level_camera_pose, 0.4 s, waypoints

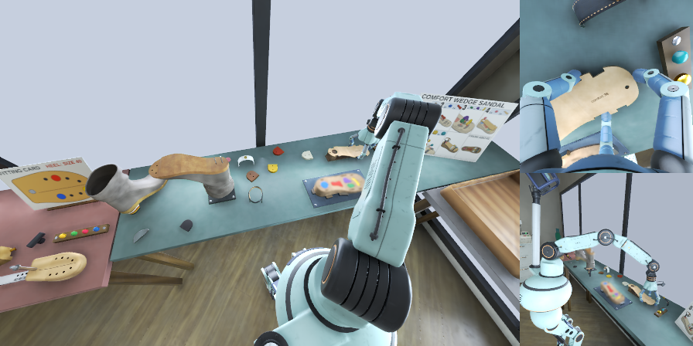R 527 698 603, 6 100 1, 68 -3 -73, 81, tips 0 -48 147, 44 25 147, -41 23 147. Base. Camera 717, 0 84 55, 100 0 0
R632675401506600501568497427081t500500500i500500500m500500500 B500500500

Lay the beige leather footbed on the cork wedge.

R631672400506600501568497427066t500503500i496498500m503499500
